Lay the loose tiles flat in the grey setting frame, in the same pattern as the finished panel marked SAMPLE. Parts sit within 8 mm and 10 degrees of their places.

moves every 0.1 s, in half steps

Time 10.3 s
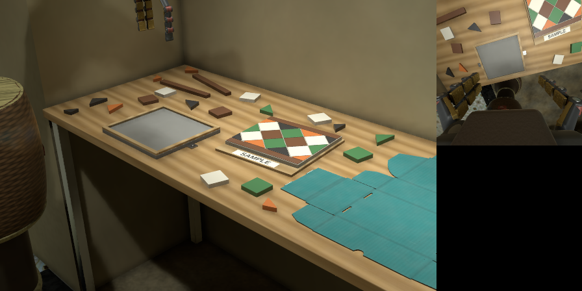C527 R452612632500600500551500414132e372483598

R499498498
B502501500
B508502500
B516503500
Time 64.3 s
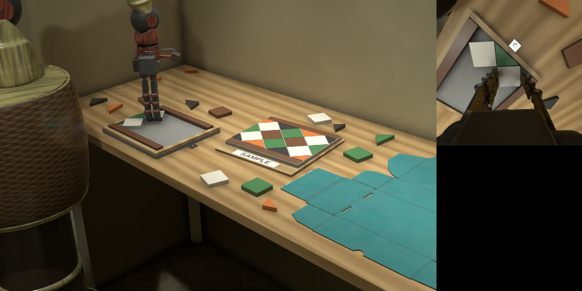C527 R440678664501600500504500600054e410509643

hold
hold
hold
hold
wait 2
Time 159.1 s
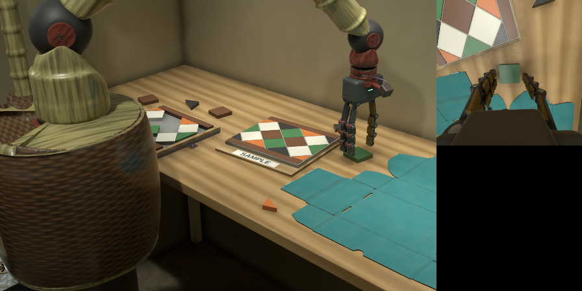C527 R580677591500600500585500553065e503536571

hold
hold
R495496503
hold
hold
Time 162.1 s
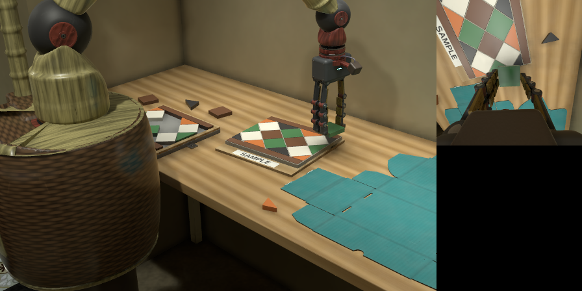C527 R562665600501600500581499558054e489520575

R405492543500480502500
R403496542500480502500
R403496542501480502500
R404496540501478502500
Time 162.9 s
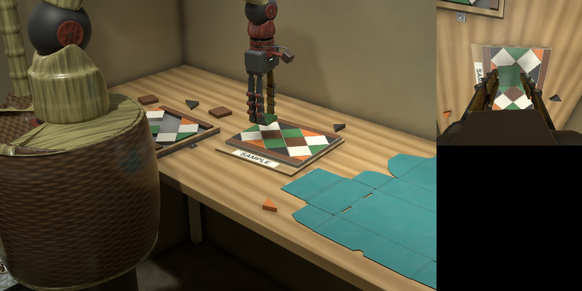C527 R518664620501600499558500582054e468508586

R406498541501480502500
R406498541501480502500
R406496541501478502500
R406496541501478502500
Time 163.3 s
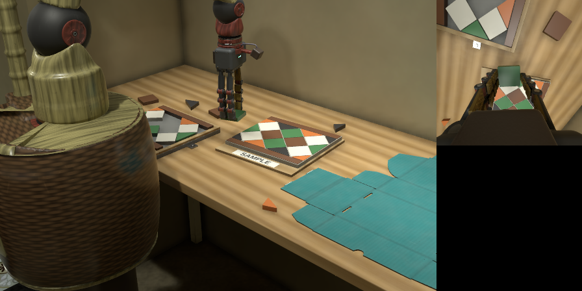C527 R498664630501600500544500590054e457505591

R404496540500480502500
R404498540500480500500
R406500541502480500500
R406502541501480502500
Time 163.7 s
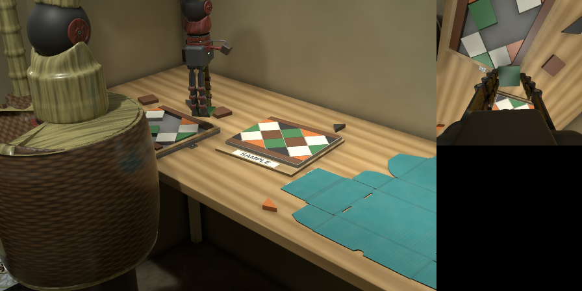C527 R477665639502600500530500595054e446504597

R408504541501480502500
R412512538501478502500
R422518534501478502500
R445524524501480502500
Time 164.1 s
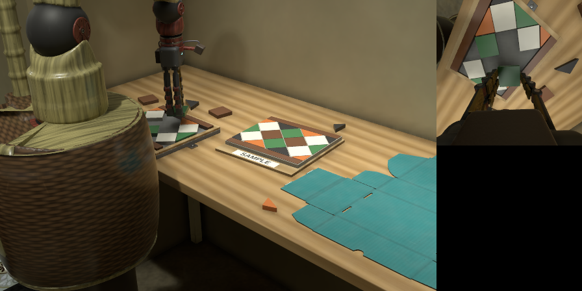C527 R458668648501600500514500599054e437505603

R468528513501482502500
R489524503501488502500
R500512502502494500500
R500502498
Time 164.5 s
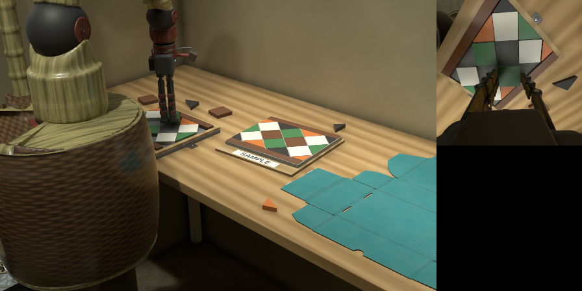C527 R454673650500600500505500600054e436509608

hold
hold
hold
hold
hold
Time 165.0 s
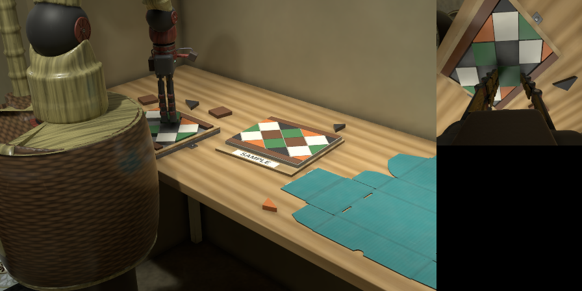C527 R454673650500600500504500600054e436509608

R501496496
R501496494
hold
hold
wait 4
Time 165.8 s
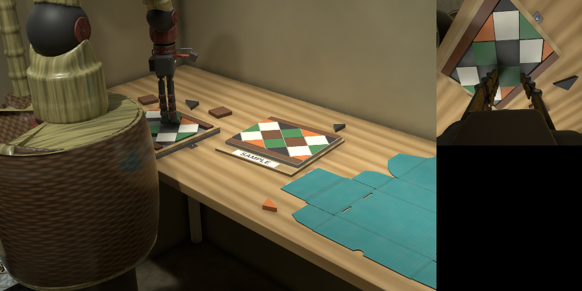C527 R454673650500600500504500600054e436509608

R500498498
R499500498500498500500
R499502498
R499504498
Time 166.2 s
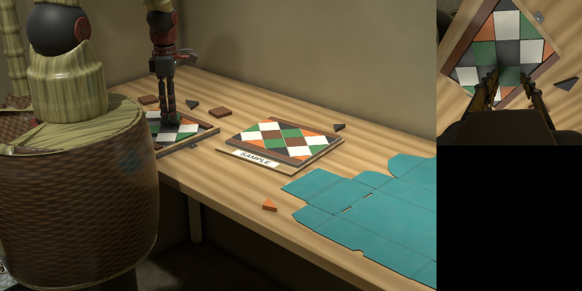C527 R454674650500600500504500600054e436509608

R500504498
R500504498
R499504498
R499506498
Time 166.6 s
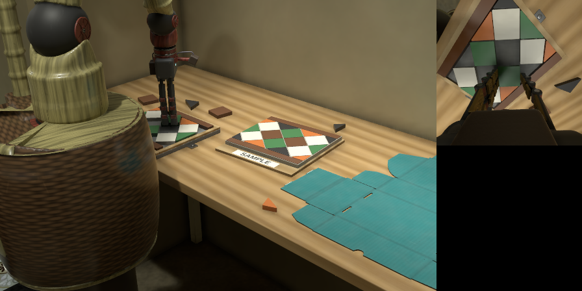C527 R454676650500600500504500600054e437511609

R499506498
R499504496
R501502496
hold
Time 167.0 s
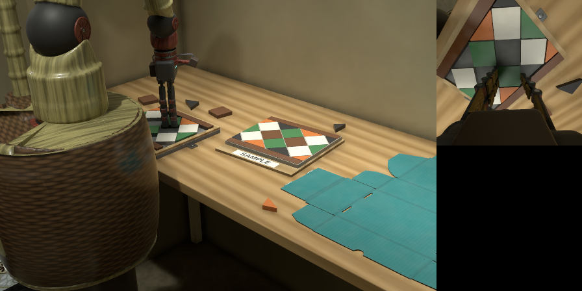C527 R454677650500600500504500600054e437512610

R499496498
hold
hold
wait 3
R500496498500500500510
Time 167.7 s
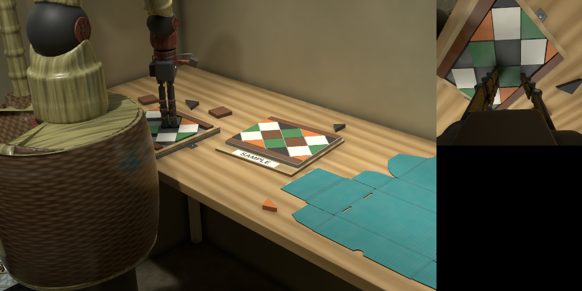C527 R454677650500600500504500600054e437512610

R500496498500500500508
hold
hold
hold
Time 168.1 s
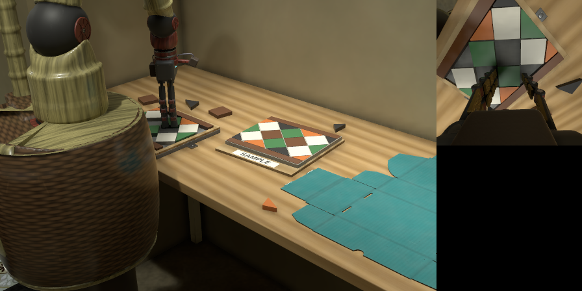C527 R454677650500600500504500600062e437512610

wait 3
R499488498
R498476500
R493462513
R484456531500500500503
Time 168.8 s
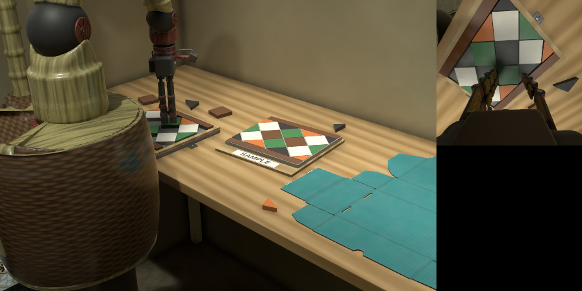C527 R454674650500600500504500600062e436509608

R473458561500496500500
R463468584500492500500
R458480595500486500500
R458488595500480500500
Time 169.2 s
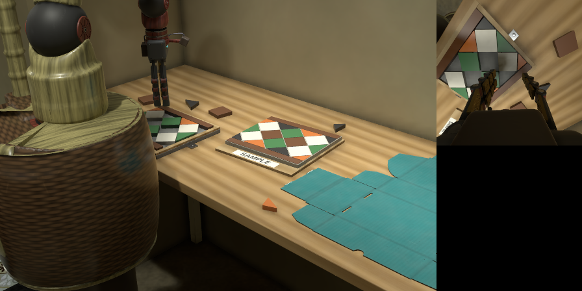C527 R446667668501600500498500600065e430509613

R458494595502476500500
R458496595501474502500
R458500595501474502500
R459508593502474500500
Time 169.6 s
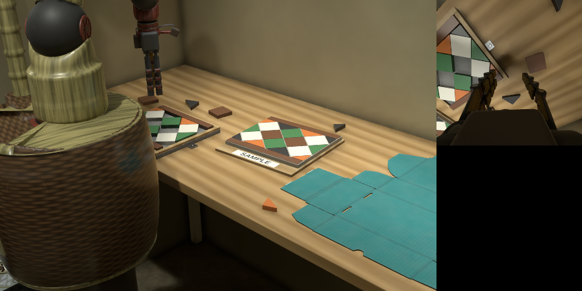C527 R437667690500600499479501598065e425516623

R461518585502474500500
R467524576504476501500
R477532550504476501500
R488534524502478500500
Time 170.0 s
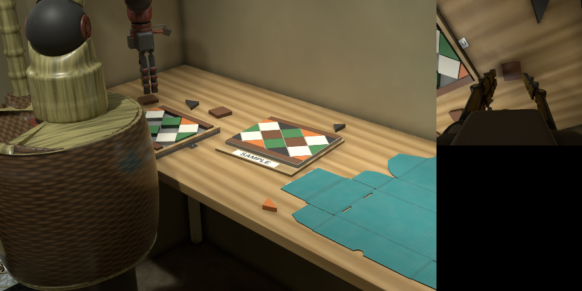C527 R430673706500600499461501592065e421526633

R497526505502484500500
R500512498502492500500
hold
R499498496502500500500
